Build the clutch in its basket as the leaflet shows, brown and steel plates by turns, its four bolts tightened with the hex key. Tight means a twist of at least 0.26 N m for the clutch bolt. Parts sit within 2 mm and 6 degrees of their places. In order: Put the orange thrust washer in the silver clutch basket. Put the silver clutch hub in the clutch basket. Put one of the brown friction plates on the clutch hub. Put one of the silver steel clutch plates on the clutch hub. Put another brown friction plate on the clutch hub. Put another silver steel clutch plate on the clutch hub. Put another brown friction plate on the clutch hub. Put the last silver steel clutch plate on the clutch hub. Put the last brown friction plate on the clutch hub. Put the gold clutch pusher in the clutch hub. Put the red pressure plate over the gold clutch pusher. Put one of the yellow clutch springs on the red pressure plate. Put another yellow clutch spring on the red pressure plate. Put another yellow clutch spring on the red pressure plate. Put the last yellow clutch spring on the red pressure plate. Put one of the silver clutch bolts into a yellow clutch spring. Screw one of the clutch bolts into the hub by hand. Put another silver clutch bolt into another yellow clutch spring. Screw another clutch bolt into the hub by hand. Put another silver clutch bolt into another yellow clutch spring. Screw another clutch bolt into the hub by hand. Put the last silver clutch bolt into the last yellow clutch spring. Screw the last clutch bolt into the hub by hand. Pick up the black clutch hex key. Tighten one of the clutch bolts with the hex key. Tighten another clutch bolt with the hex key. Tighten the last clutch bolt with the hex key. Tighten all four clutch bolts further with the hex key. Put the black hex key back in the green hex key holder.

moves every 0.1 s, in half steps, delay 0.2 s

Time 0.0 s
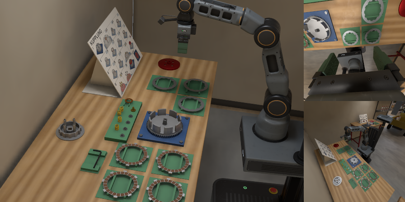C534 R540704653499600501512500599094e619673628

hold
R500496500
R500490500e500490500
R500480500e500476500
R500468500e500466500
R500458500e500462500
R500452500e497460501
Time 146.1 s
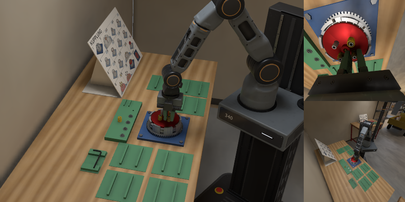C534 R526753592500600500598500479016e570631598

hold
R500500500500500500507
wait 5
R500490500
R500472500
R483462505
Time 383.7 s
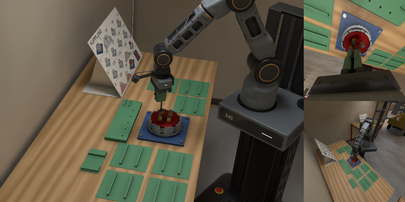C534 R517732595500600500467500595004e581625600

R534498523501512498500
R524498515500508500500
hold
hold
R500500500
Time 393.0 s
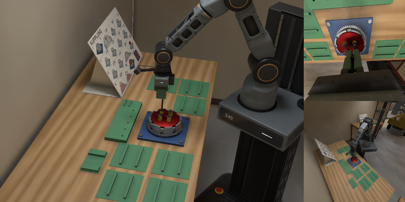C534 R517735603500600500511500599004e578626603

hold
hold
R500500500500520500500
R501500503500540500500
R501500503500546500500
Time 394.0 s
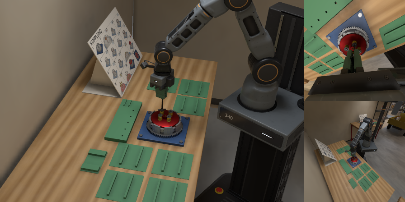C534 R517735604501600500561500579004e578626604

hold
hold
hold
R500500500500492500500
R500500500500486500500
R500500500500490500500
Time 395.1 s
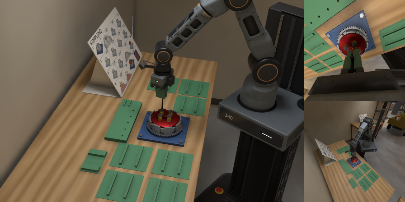C534 R517734604500600500548500588004e579626603

R524494462500476500500
R527496455500472500500
R523500461500474500500
R516500474500482500500
R509500488500492500500
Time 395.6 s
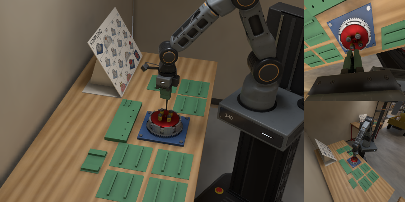C534 R522732596500600500533500594004e583624601

hold
hold
R500500500
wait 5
R500502500500498500500
R499506497500496500500
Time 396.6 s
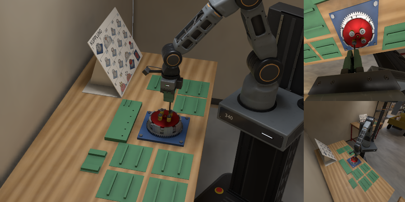C534 R524732593500600500525500597004e585623600

R499510497500496500500
R499510497500496500500
R500510500500496500500
R500510500
R500510500
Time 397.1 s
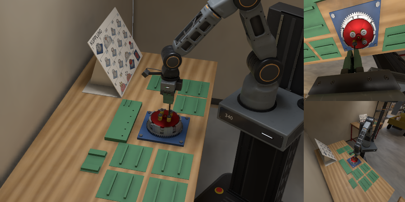C534 R524734592500600500522500598004e583624599

R500510500
hold
R500500500
hold
hold
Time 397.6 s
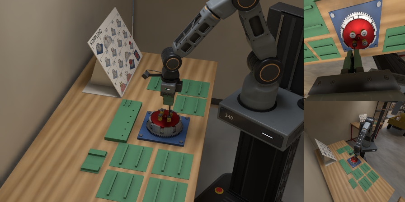C534 R524735592500600500521500598004e582624599

hold
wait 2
R499500502500512500500
R499500502500526500500
R499500502500530500500
R499500502500528500500
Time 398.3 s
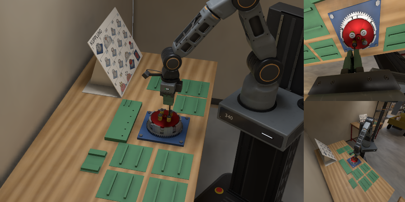C534 R524735592500600500530500595004e582624599

R501500503499518502500
hold
R500500500500504500500
hold
hold
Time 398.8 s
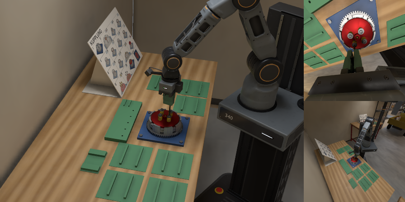C534 R524735593500600500541500591004e582624599

R500500500500496500500
R498500499500488500500
R498500499500484500500
R498500499500484500500
hold
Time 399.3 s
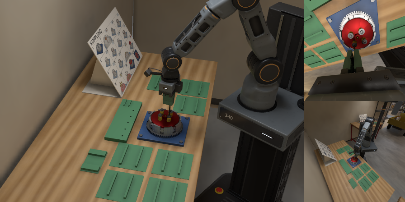C534 R524735593500600500536500593004e582624599

R500500500500496500520
hold
hold
hold
hold
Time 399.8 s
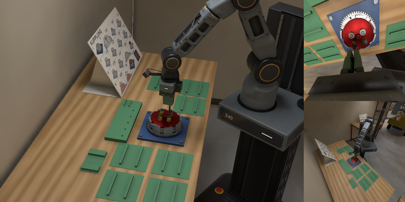C534 R524735592500600500530500595014e582624599

hold
R500498500
R497486501499500497500
R493472502498498493500
R491460501496498488500
R490456503495498485500
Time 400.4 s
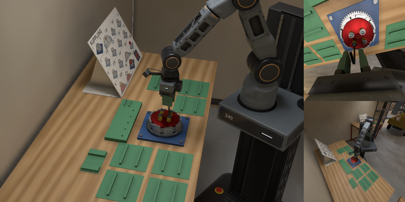C534 R524733593502600499530500595024e583624600

R490462503496498488500
R493472502498498493500
R496484501499500496500
hold
hold
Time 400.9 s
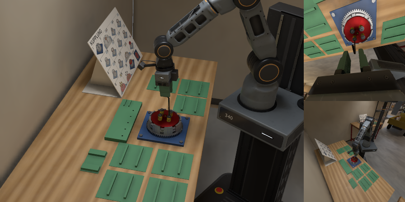C534 R521724593511599497528500596024e583624601

hold
hold
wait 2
R499502497511516504500
R498506493522536510500
R500506489533556514500
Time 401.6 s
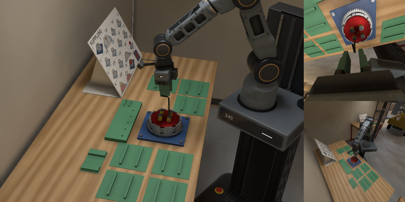C534 R521723593511599497530499595024e584624600

R500506489543572518500
R500506489546578519500
R500506487548580520500
R502506488548582520500
R504506489548582520500
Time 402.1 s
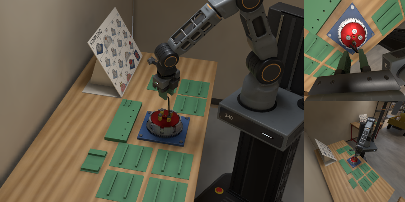C534 R521725590505596529580479556024e581625593

R504506489547580522500
R504510489544574520500
R506524489531552514500
R505538493517528506500
R505544504508512503500
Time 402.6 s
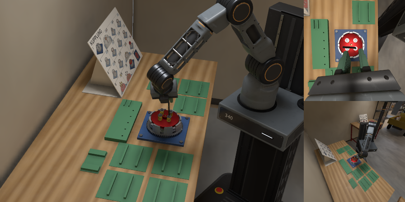C534 R522728587521579558597488481024e570634583

R507544515
R508536520
R508528520498500499476
R507516511
hold
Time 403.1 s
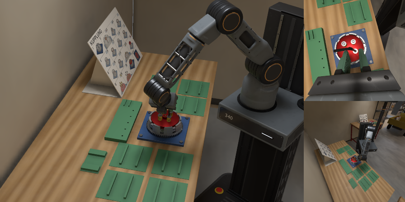C534 R524738589525576560596491472024e565639582

R500498500
hold
hold
hold
hold
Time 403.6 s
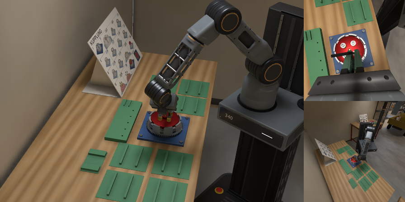C534 R524740591525576560595491472005e564639583

R498484499
R497466501501500503500
R498454499503500510500
R494452494500502517500
R467468473479500518500
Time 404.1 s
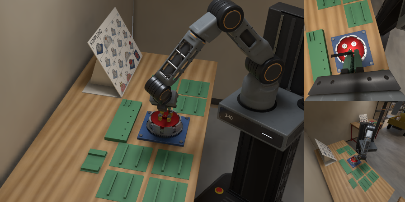C534 R524734591523577560596494472005e568636584

R437488451455498518500
R417498440443498516500
R411500436441498515500
R409498435439498516500
R407498434438498518500
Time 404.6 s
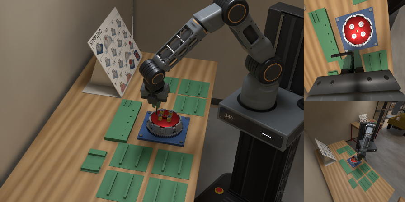C534 R508729578509596527596498473005e569634587

R407498434438498518500
R409502435439498516500
R411512436439498516500
R412526438441498517500
R419542443446498514500
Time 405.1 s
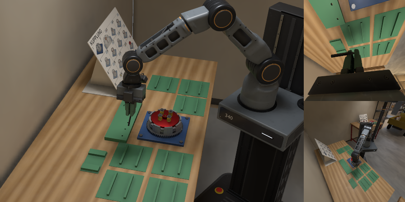C534 R483729560495596471597498477005e559642591

R425554449453498513500
R432564454455498513500
R441570457457500512500
R454574468464500510500
R465572479474500508500
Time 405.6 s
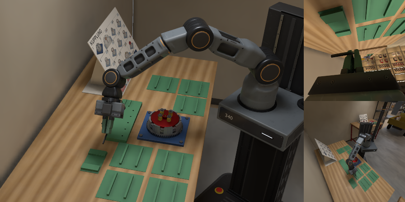C534 R465742547487576436598499480005e546660591

R481572489
R491570495
R497558497
R501542498
R502524501
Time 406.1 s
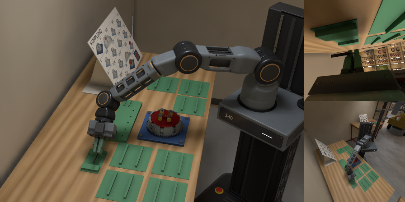C534 R458762543485565425598500480005e538686591

hold
hold
R500500500
hold
R500504500
R500508500
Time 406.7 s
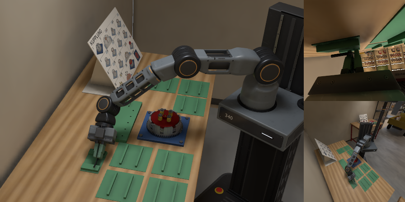C534 R459765543484565425598500480005e537688591

R500510500497500501500
R500510500
R500500500500500500500
R500500500
hold
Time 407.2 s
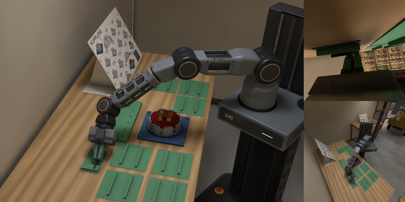C534 R459767543484564425598500480005e537689591

hold
hold
hold
R500500500500500500513
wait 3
R500500500500500500525
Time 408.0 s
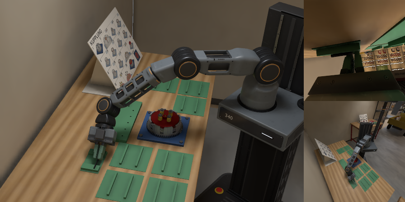C534 R459767543484564425598500480011e537689591

R500490500
R500472500
R500450500
R500434500
R500424500
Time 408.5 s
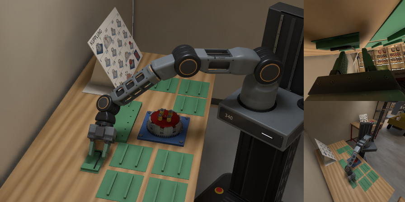C534 R459763543484564425598500480040e538687591

R500422500
R500434500
R500454500
R500476500
hold
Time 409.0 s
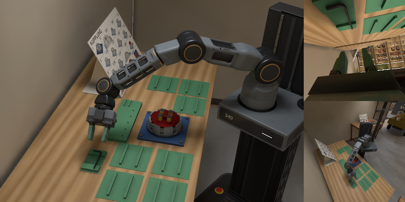C534 R459743543484564425598500480040e541672592

R500498500
hold
hold
hold
hold
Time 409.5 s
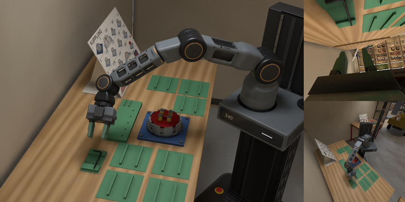C534 R459741543484564425598500480040e541671592

hold
hold
hold
hold
hold
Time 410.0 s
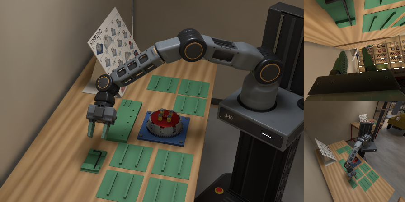C534 R459741543484564425598500480040e541671592

done
